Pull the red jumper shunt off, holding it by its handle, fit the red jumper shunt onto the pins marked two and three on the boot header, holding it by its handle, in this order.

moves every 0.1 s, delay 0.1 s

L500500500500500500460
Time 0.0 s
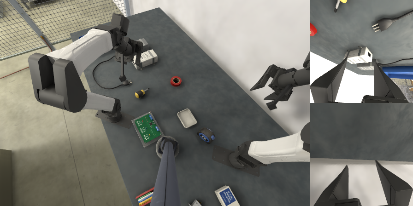C563 R620630329496592538415477547075 L472631376524584548405509531075

L503499497500503501460
L509498493499507501460
L514497487498512502464
L519495483498516503500
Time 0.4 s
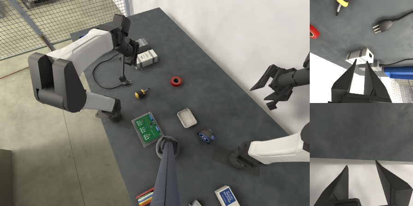C563 R620630329496592538415477547075 L474631374525585546407508536016

L522493480498519504500
L522493478499521504500
L521494477499521504500
L519495476498521504500
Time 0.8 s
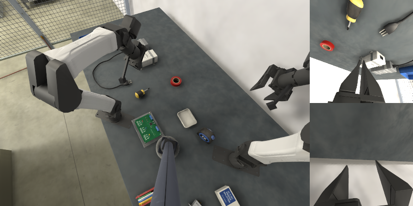C563 R620630329496592538415477547075 L482630366531588536419505558008

L518494476498520504500
L517494476499520504500
L515495475499521504500
L514496474499521504500
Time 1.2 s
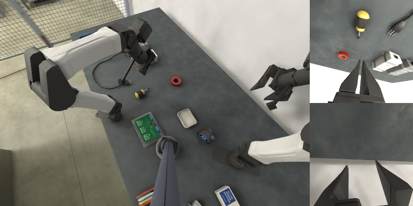C563 R620630329496592538415477547075 L488628357535591525437502578008

L513497473499521505500
L512497472500521505500
L510497473500520505500
L508498473500520504500
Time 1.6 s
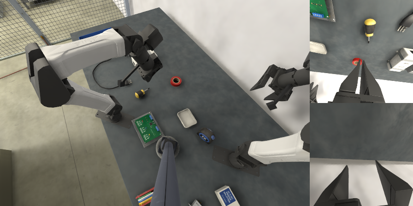C563 R620630329496592538415477547075 L493628346534593514462500592008

L506498474500520504500
L504498474501521505500
L502499474501521505500
L501500474501520505500
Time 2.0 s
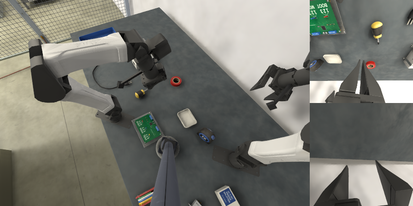C563 R620630329496592538415477547075 L495628335531595504488499599008

L499500475502520504500
L498501476502520505500
L496502477502520505500
L494504477502520505500
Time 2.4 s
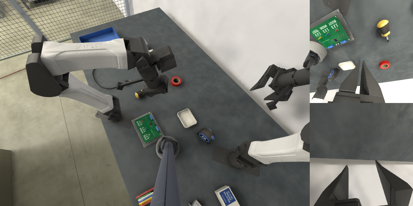C563 R620630329496592538415477547075 L495628325526597498515498599008

L492506478502521506500
L490507479502521506500
L490507480502520506500
L489508481503520506500
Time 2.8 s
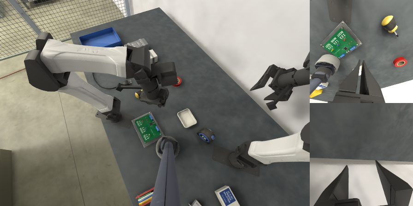C563 R620630329496592538415477547075 L493630316519598494542497591008

L488509483503520506500
L488510485504520506500
L488511485504520506500
L488512486504521506500
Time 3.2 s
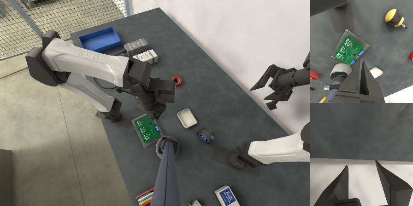C563 R620630329496592538415477547075 L490633309512599493564497577008

L487513488505520506500
L488514489505520506500
L489514491505518506500
L492512494504514504500
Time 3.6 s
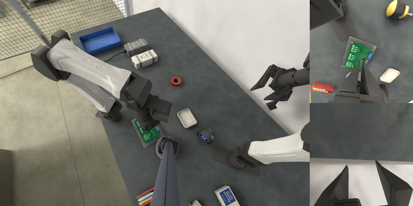C563 R620630329496592538415477547075 L486637304503600497582499557008

L495508497503509503500
L498504499502505501500
hold
L500502500
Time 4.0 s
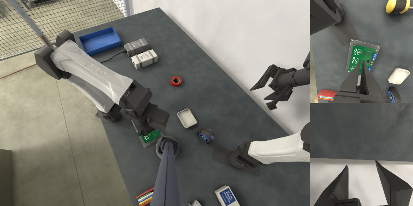C563 R620630329496592538415477547075 L484639303500600499588500548008

hold
L500502501
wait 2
L500507502500501502500
L500513503499502503500
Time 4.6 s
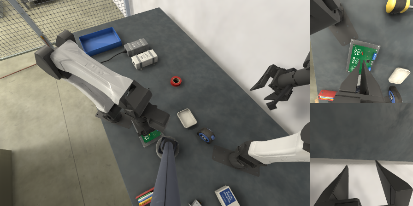C563 R620630329496592538415477547075 L484640303500600499588500548008

L500515503498502503500
L500514503498502503500
L501512502
L501511501499502502500
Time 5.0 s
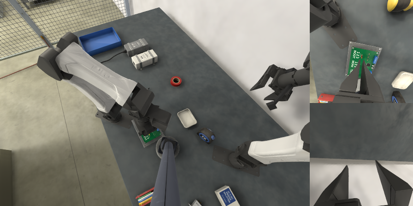C563 R620630329496592538415477547075 L484645304497600497589504546008

L500510501499501501500
L500509500
L499507500
L499506500
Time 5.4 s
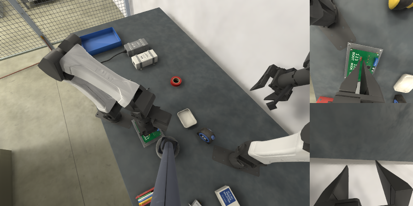C563 R620630329496592538415477547075 L485648304496600497589505545008

hold
hold
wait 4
L499503499499500500500
L499504498498500500500
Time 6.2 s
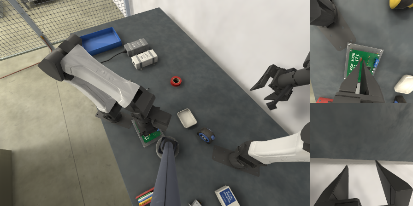C563 R620630329496592538415477547075 L484648304496600497589505545008

hold
L500503499
L500503499
hold
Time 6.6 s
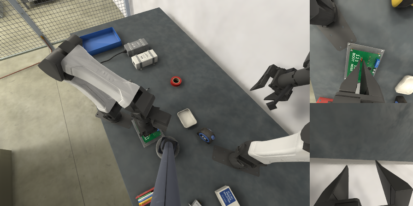C563 R620630329496592538415477547075 L484649303496600496589505545008

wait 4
L499502500499500500492
hold
hold
hold
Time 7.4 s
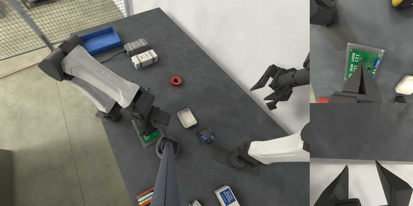C563 R620630329496592538415477547075 L485649303497600495589505545000

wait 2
L500498500500500499500
L501495500501500499500
L502493500
L503491500
L503489499
L502490499
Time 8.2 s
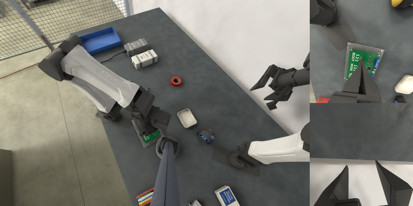C563 R620630329496592538415477547075 L484648304496600496589505545000

L501492499499500497500
L500495499498500496500
L501497498498500496500
L500501498
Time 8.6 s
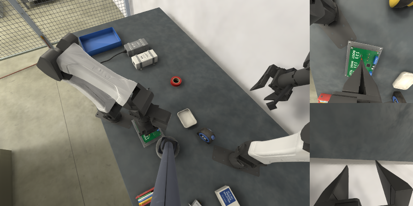C563 R620630329496592538415477547075 L485646303499600494589503545000

L499504499
L499505499500500500500
L499504499
L499503500
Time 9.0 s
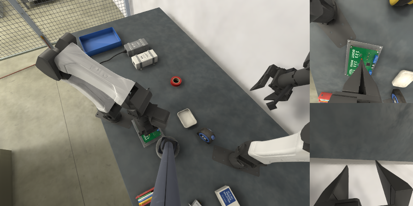C563 R620630329496592538415477547075 L485646303501600494589502545000

L499503500500500500500
hold
hold
hold
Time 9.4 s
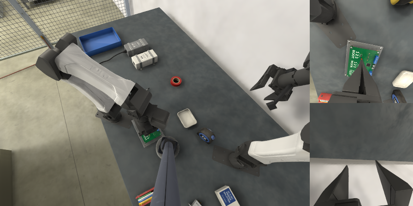C563 R620630329496592538415477547075 L485647303501600494589502545000

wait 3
L499502500500500501500
L499503500
L499503500501500502500
L498504501501500502500
L498504501501500503500
L499503500
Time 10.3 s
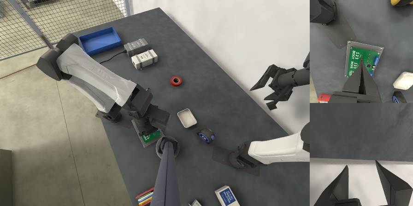C563 R620630329496592538415477547075 L485647303500600494589503545000

L500503500501500502500
L500503500
hold
L500502500500500501500
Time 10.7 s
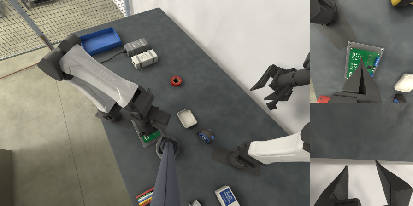C563 R620630329496592538415477547075 L485648303498600495589504545000

hold
hold
L500501500
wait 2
L499503499
L497505499499500501500
L497507499
L496508499
hold
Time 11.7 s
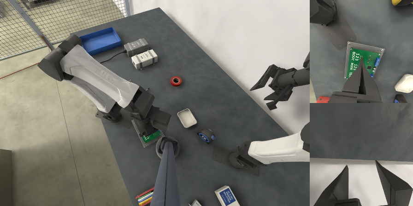C563 R620630329496592538415477547075 L485649303497600495589505545000

L495507499
hold
hold
hold
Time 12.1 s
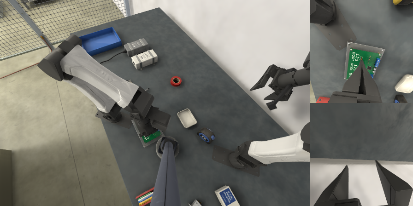C563 R620630329496592538415477547075 L485649303498600495589504545000

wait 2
L497505500499500502518
L499503500499500501500
hold
L500502499
L502497499500500500500
L504491500501499499500
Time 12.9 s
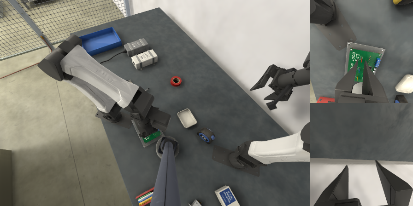C563 R620630329496592538415477547075 L485650303498600495589505544018

L507485499501499499500
L508482498501499500491
L500480500503498499500
L492480502504497498540
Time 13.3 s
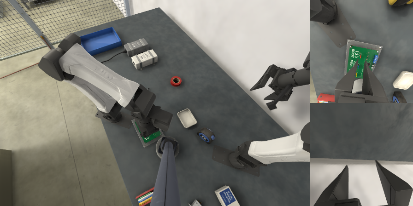C563 R620630329496592538415477547075 L486645303498600496589504545016

L493479501503498498540
L501478500501499498540
L505478500501499498535
L505478499
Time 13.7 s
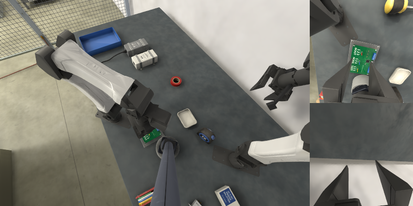C563 R620630329496592538415477547075 L484638303499600499588501547052

L505479499
L505481499500500500500
L503488499
hold
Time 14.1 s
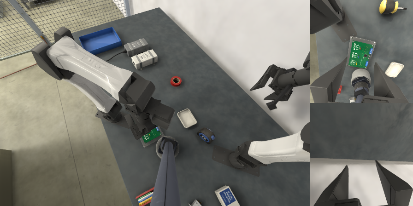C563 R620630329496592538415477547075 L486630303500600499588501548075

hold
L501498500
hold
hold
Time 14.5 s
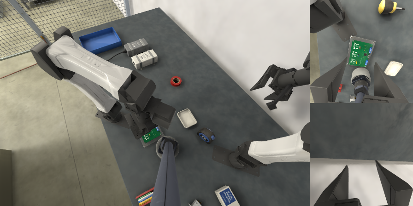C563 R620630329496592538415477547075 L486629303500600499588500548075

hold
hold
hold
hold
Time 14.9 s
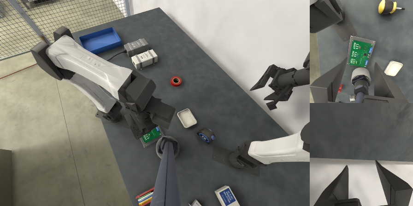C563 R620630329496592538415477547075 L486629302500600500588500547075

done
